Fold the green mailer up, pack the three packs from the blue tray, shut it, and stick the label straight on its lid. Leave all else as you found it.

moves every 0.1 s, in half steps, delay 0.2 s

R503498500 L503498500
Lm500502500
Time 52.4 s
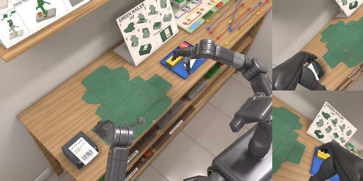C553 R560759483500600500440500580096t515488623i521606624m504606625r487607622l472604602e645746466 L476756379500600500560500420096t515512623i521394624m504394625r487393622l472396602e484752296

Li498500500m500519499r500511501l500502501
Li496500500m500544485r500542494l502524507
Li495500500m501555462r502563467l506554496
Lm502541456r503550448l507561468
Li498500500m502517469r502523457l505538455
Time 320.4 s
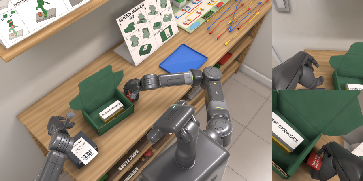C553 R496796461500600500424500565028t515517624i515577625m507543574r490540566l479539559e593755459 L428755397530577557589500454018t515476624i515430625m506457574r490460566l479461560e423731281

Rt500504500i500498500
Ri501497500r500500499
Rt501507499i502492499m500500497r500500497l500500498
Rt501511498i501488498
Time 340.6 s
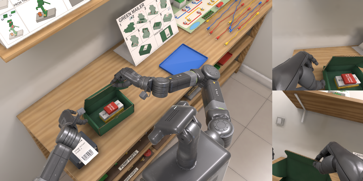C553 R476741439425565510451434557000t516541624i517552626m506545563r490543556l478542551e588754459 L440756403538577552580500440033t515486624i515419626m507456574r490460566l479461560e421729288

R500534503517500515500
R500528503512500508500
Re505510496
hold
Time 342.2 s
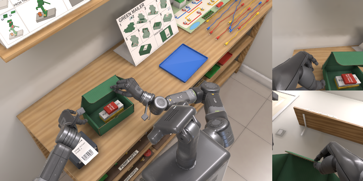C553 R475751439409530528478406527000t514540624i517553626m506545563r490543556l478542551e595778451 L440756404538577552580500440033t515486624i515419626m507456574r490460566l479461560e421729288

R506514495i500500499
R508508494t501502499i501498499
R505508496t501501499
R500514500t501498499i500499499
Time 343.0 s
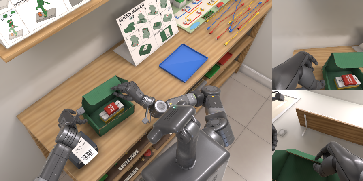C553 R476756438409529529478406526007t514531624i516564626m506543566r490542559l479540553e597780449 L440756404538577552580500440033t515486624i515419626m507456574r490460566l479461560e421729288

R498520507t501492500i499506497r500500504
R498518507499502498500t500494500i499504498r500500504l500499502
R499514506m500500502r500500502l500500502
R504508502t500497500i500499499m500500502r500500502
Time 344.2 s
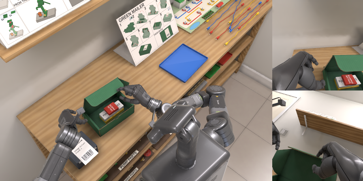C553 R485756435411537527472409532017t515527623i515575625m506543573r490540565l479539558e603776450 L440756404538577551580500440033t515486624i515419626m507456574r490460566l479461560e421729288

R504488527472502471500i500503500
R510488522473502473500
R517488517472502471500e504436517
R524490511472502471500e509436514
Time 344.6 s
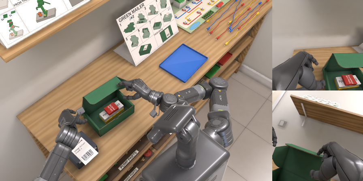C553 R486754440422559518455426550034t515514624i515583625m506543574r490540566l479539560e603765454 L439756404538577552580500440033t515486624i515419626m507456574r490460566l479461560e421729288

R529490504472504471500i499498500e509440511
R533490499472502471500i499497500
R530490502472502471500
R523490510472502471500i500496500
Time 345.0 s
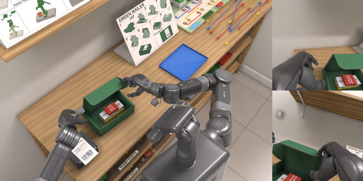C553 R491753440433574509445443561035t515513624i515583625m506543574r490540566l479539560e605754457 L440756404538577552580500440033t515486624i515419626m507456574r490460566l479461560e421729288

R519490513473502473500
R516490513473502473500
R517490512473502473500i500501500
R516490510473502473500
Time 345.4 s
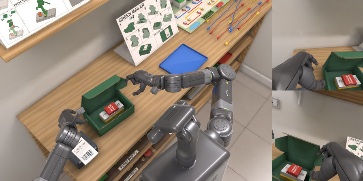C553 R496752442447585495438466571033t515513624i515579625m506543574r490540566l479539560e605747458 L440756404538577551580500440033t515486624i515419626m507456574r490460566l479461560e421729288

R512492508481500482500
hold
hold
hold
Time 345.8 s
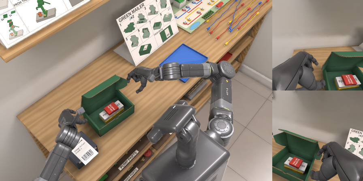C553 R498751444459589483435484574033t515513624i515580625m506543574r490540566l479539560e603744458 L440756404538577551580500440033t515486624i515419626m507456574r490460566l479461560e421729288

R509490505505486506500t500495500i500506500 L494496499507512505500t500506500i500495500
R514484511507472512500t500489500i500511500 L487494500513526510500t500512500i500489500
R508478519508464516500t500489500i500511500 L487492506517532515500t500512500i500489500
R494478521508464516500 L493488513517534515500
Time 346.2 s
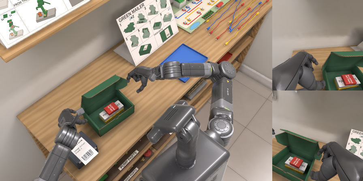C553 R499749445457588482430480568041t515509625i515586625m506543574r490540566l479539560e608744457 L438756404540576551575505434041t514491624i515414626m507456574r490460566l479461560e421730286

R480484524508464516500e512510496 L495486519517532515500
R475492526508462516500 L493486523517532515500
R473496527508462516500 L495486522517532515500
R473496527508462516500 L496488521517534515500
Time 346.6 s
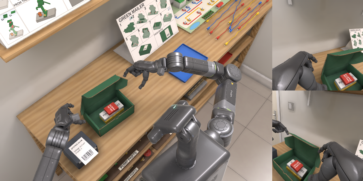C553 R496746449453585475418468547051t515501624i515592625m506543574r490540566l479539560e611747456 L437754408544574551558520421052t515499624i515408626m507456574r490460566l479461560e421732286

R473498527508464516500 L496488521517534515500
R473498527509462518500 L496486521518534516500
R473500527509462518500 L498486523518532516500
R473500527508462516500 L498488523517532515500
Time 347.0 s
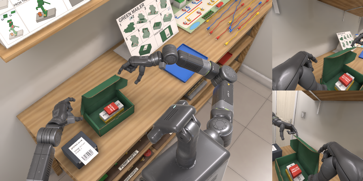C553 R491746454451581468413457524051t515501624i515592625m506543574r490540566l479539560e605752457 L436752412548573548537533413052t515499624i515408626m507456574r490460566l479461560e420736290

R475500526508464516500 L498488523515532516500
R472500525508462516500 L498486523517534515500e494528546
R470502524511462517500 L499486521518534516500
R468504518511462517500 L499488521518534516500
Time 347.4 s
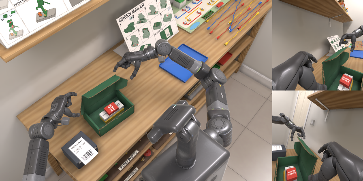C553 R485746460451577459415447500051t515501624i515592625m506543574r490540566l479539560e593758458 L435749417551573546514546412052t515499624i515408626m507456574r490460566l479461560e418741298

R474506503511464517500 L500488523518534516500
R481512487507466515500 L503490523517534515500
R493510485505478509500 L509492521517532515500
L514496517517532515500
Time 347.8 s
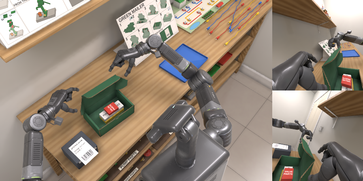C553 R479748460455575451426438474051t515501624i515592625m506543574r490540566l479539560e579761458 L435748422554573542486557419052t515499624i515408626m507456574r490460566l479461560e418746309

R503498497501498502500 L517500512517532515500
R503496495 L523506507516532513500
R504500476 L536508497510520510500e504506517
R507502458 L545506489504508505500
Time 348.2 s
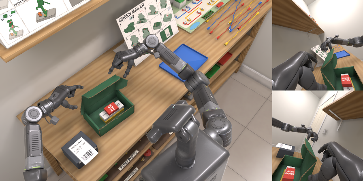C553 R480749460455574451427437472051t515501624i515592625m506543574r490540566l479539560e577761457 L438748424555574539466562430052t515499624i515408626m507456574r490460566l479461560e419750319

R505504449 L548504489
R498504456e513506500 L543504496t501499500
R487504464 L538504508
R483504470 L533504512
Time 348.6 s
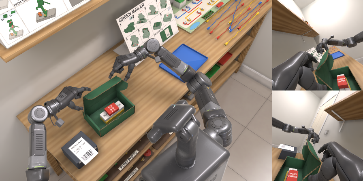C553 R480750452455575451427438472052t514500624i515592625m506543574r490540566l479539560e581763457 L446749423555574538462563432053t514500624i515408626m507456574r490460566l479461560e419751317

R494506471501496504500 L530506502504504502500t501498500
R508508475503490507500t501502500 L524508488510510502500
R517510476506488511500 L519508479511512504500
R518510478506486511500 L519510479511514504500t500497501
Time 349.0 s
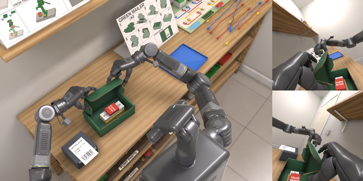C553 R479751446455574450430436468052t515500624i515592625m506543574r490540566l479539560e581765456 L452751423556574538459565436053t515500624i515408626m507456574r490460566l479461560e420752317

R520512476505486509500t501503500 L519512479511514504500t501497501
R518512478505486509500 L519514479510514502500e501514494
R518516478505486509500t501503501m500500501 L519516479509514505500
R518520478508484509500 L519518479509516505500
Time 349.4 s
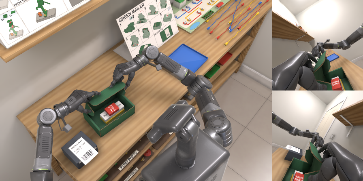C553 R482754442454573449437433460052t514501624i515592625m506543574r490540566l479539560e582768455 L455754419557573538452567444052t515498625i515408626m507456574r490460566l479461560e420756316

R516522479508484509500 L519518479509516505500
R515522480509484508500t502503500 L518520481509516505500
R513526481508484507500 L517524483509516508500
R513528481509484505500 L516526485508516509500
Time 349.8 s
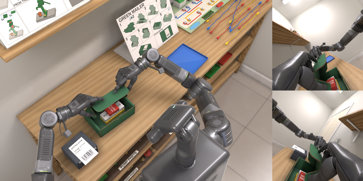C553 R485757439455573449445432451052t515501625i515592625m506544574r490540566l479539560e583772454 L458757416558573537444568453052t515499625i515408626m507456574r490460566l479461560e420758315

R513530484509484505500 L514528486508514509500
R511532486509484505500 L513530487508514509500m499500500
R513536487512482506500e499508496 L511534486507518512500t501498500
R514538489512482506500e499504496 L509536485507518512500
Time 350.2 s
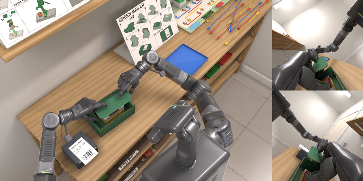C553 R488762436457575449454434441051t516502624i515592625m506544574r490540566l479539560e583774453 L461762412557575535435567463052t515499625i515408626m506456574r490460566l479461560e421761315

R514526499511488504500t500502501m499500502 L500524484505512509500m500501501
R515510509 L490508485
R512500511 L487498490
Rt500501500m500499499 Lt500501500
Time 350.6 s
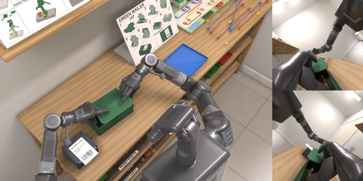C553 R491767435459577451461437433051t516502625i515592625m506544576r490540566l479539560e583774453 L461767410555577533428564471051t516498625i515408626m506457575r490460566l479461560e421762315

Rt499499499
Rt499498499 Lt499501500m500499500
hold
Rm501499499
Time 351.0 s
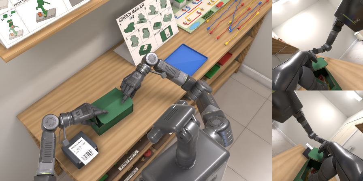C553 R491767436460577451461437433051t515502624i515592625m506544575r490540566l479539560e584774453 L460767409555577533429564471051t515498625i515408626m506457575r490460566l479461560e421762315

R503496500m501498498
R512486508
R524472520
R533452528m500501500
R534444526499502498500t500504500i500498500m500501501
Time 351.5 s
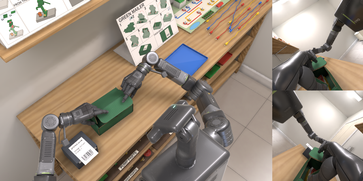C553 R493765438460577451461437433051t515501624i515592625m506542573r490540566l479539560e585773453 L460767409555577533429564471052t515498625i515408626m506456574r490460566l479461560e421762315

R519456513497512493500t500506500i500492500 Lm501501500
R500478497497526487500t500506500i500489500
R486494486496534483500t500506500i500495500
R483496483496536483500t500505500i500496500
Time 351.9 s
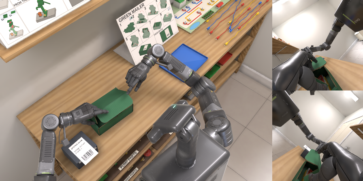C553 R497757441459579455450439439041t515507624i515583625m506543574r490540566l479539560e588769455 L460767409555577533429564471051t515498625i515408626m507457574r490460566l479461560e421762315

R483496483493536482500t500505500i500496500e532482505
R485494484496536483500t500512500i501487499m500500498r500500498l500500498
R485494484496536483500t500501500i500498500m500501500r500500501l501500500
R483492483496536483500i500504500r500500501l500500501 Lm499500500
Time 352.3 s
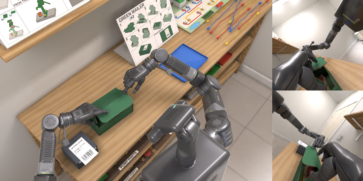C553 R493757438459583462430445455027t515516624i515575625m506543573r490540565l479539559e595766456 L460767409555577533429564471051t515498625i515408626m507457574r490460566l479461560e421762315

R483496483493536482500m500500501l500500501
R485494484495536484500 Lm499499500
R483494485496536483500
R483492485496536483500
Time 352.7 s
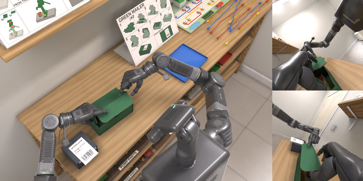C553 R490757436460586468417452473035t515512624i515581625m506544574r490540566l479539560e598761457 L460767409555577533429564471051t515498625i515408626m506457574r490460566l479461560e421762315

R482494484495536481500
R483494483493536482500 Lm501500501
R483494483493536482500
R483494483496536483500
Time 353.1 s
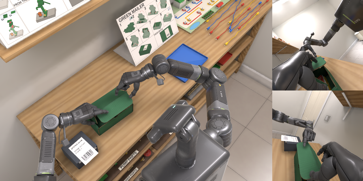C553 R487756434465590474407462496035t515512624i515581625m506543574r490540566l479539560e596755458 L460767409555577533429564471052t515498625i515408626m506456574r490460566l479461560e421762315

R483494485496536483500 Lm500500501
R483494485496536483500e458464506
R483496485495536481500
R482496484495536481500
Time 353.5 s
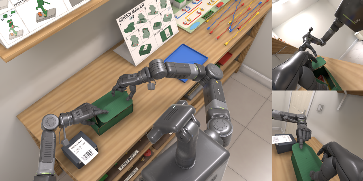C553 R483755431470593479406474519035t515512624i515581625m506543574r490540566l479539560e590749460 L460767409555577533429564471051t515498625i515408626m506456574r490460566l479461560e421762315

R482496484495536481500
R483494485496536483500
R483496485496536483500
R483498485496536483500
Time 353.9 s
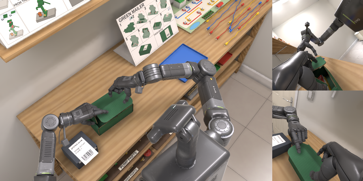C553 R479755428478596483412488545035t515512624i515581625m506543574r490540566l479539560e579742460 L460767409555577533429564471051t515498625i515408626m506456574r490460566l479461560e421762315

R483500485496536483500
R484504487496536483500
R491510492496536483500
R496518495497534484500i500499500 L502496499
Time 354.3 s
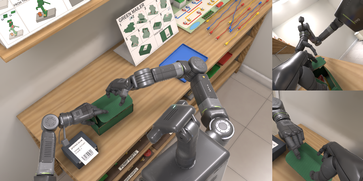C553 R476756426484598484423498563035t515512624i515581625m506543574r490540566l479539560e566737458 L460767409555577533429564471052t515498625i515408626m506456574r490460566l479461560e421762315

R505536493512522498500 L492486491m499501501
R511550488524510514500e501514502 L481472480
R511538488523500515500 L472454471e491474482
R508518494t500501500 L469446474500500503500t500498500i500502500m500500499
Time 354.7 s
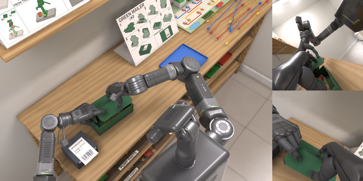C553 R476762425484598493434495575035t515512624i515581625m506543574r490540566l479539560e561736456 L458765407555577533429564471051t515498625i515408626m506457575r490460566l479461560e421761314

R502502499503500503500 L469472512494494512500t500496500i500504500
R503502500500500500500t500502500 L476510556488486523500
L482534586486482530500t500496500i500504500
R503500500 L482536592485480533500t500496500i500504500
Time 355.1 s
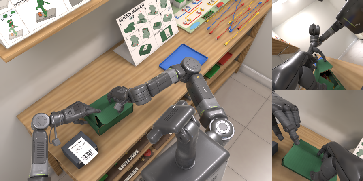C553 R477764424481598498434489575035t515512624i515581625m506543574r490540566l479539560e562737457 L451760409548582532426557466046t515495625i515411626m506457575r490460566l479461560e420756316

L482538592486478534500t500501500i500499500e511464571
L482536589486478534500t501491500i501509500m501500499r500500499l500499499e515462570
L482538589486478534500t500499500i500501500m501500500r500500501l501500500e519464575
L484542588486480534500t500494500i500506500m500500499r500500499e526470579
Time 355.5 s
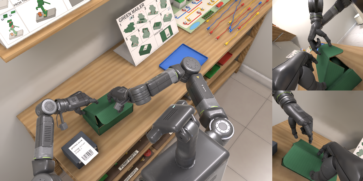C553 R477764424481598497434489574034t515513624i515581625m506543574r490540566l479539560e562737457 L447769426525593529421537451042t515492625i515414626m506457574r490460566l478461559e422749329

L492552582486480534500t500502500i500498500m500499500r500500501e528476573
L504558569488480533500e528484560
Rt500500501 L510554538492486522500m500500501e516498533
R502500499503500503500t500501500i500499500 L512538508
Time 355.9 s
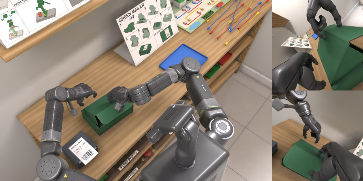C553 R477764424481598497434489574034t515513624i515581625m506543574r490540566l479539560e562737457 L443779442501598521423514438038t515490625i515417626m506456574r490460566l479461560e427745343

R503506497517500515500t500505500i500494500m500500499r500500499l500500499 L511520488
R503512497530500527500t500508499i501492499m500500497r500500497l500500498 L513506484
R503514497535500533500l501500497 L510498490
R503516497535500533500t500508499i500493499m500500497r500500497
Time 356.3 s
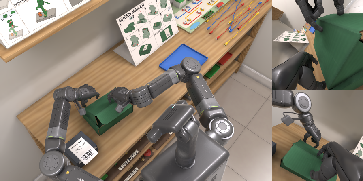C553 R477765425473596506435477573031t515515624i515578625m506543573r490540565l478539559e563738457 L445784442496598520424510436039t515491625i515416626m506457575r490460566l479461560e427746343

R503518497536500535500i500494500r500501498l500501498e503526500
R503522497539498535500t500506500i500494500l500501499e502530499 L502498499
R503522497539498535500t500507500i500494500m500500499e499534498
R503522497534498532500i500494499e496538495
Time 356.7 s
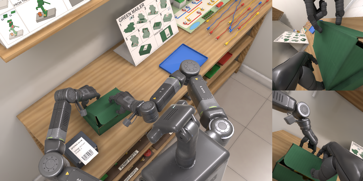C553 R476769425449581531445443561024t515519624i515574625m507543570r490541562l479540556e564743457 L446784442496598520424510436039t515491625i515416626m506457575r490460566l479461560e427746343

R505522493525502521500t500507499i501494499
R507522492513504507500t500507499i501493499
R505518491505506496500
R503512495500506490500
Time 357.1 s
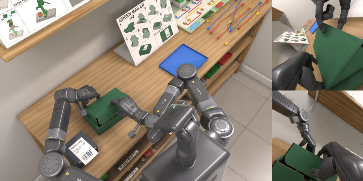C553 R477772425441569541453429553021t515522624i515573625m507544570r490541562l479540556e562749456 L446784442496598520424510436040t515491625i515416626m506457575r490460566l479461560e427746343

R502506496498504491500i500493499
Ri500492499
R502502499499500498500i501492499
Rt500503500
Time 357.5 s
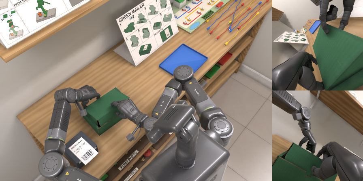C553 R477773424445572543452431554016t515526624i515571625m507543569r490541562l479540556e559750455 L446784442496598520424510436040t515491625i515416626m506457575r490460566l479461560e427746343

Ri501494499
R503502497496502495500
R502504496493504488500 Lt500500499
R502506496487502484500t500501500i500497500
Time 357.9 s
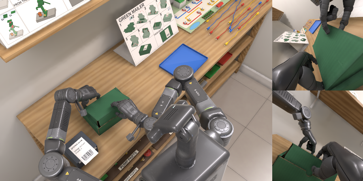C553 R477774424446573542451432555015t515526624i515570625m507543569r490541562l479540556e559750455 L446784442496598520424510436040t515491625i515416626m506457575r490460566l479461560e427746343

R503504495486500486500t500499500i500501500
R505504496485498491500t500498500e508494504 L498484501
R503502497487498493500t500497500i500501500 L492462509t500500501
R503504497485498494500t500499500i500498500 L484448505502492499500t500494501i500504500
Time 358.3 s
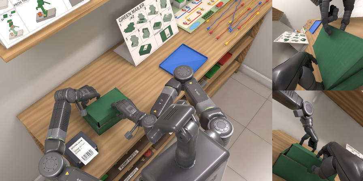C553 R478775423453581536446442561016t515527624i515572625m507543569r490541562l479540556e559750455 L446784442496598520424510436040t515491624i515416626m506457575r490460567l479461560e427745343

R505506496484498493500t500499500i500499500 L477454490502478496500
R508508494482498491500t500493500i500504500 L473464473503466495500t500496500i500504500
R508506494482498491500t500490500i500508500m500500503r500500502l500500502 L471470464505462493500t500497500i500505500
R508506494482498491500t500493500i501505500 L473470463505462493500t500497500i500505500e478478441
